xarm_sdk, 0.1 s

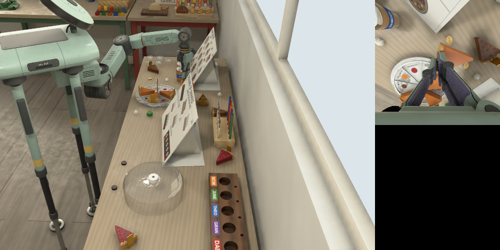R 762 65 125, 0 0 -100, 25 -97 0, 2. Base. Camera -129 -1572 1045, 40 72 -57, 88 -48 2
arm.set_servo_cartesian([762.1, 65.3, 124.8, 179.8, -0.2, 14.7])
arm.set_gripper_position(12)
base.move(0.0, 0.0, 0.0)

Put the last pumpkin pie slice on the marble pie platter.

arm.set_servo_cartesian([727.7, 119.5, 123.7, 180.1, -0.1, 0.2])
arm.set_gripper_position(0)
base.move(0.0, -0.1, 0.0)
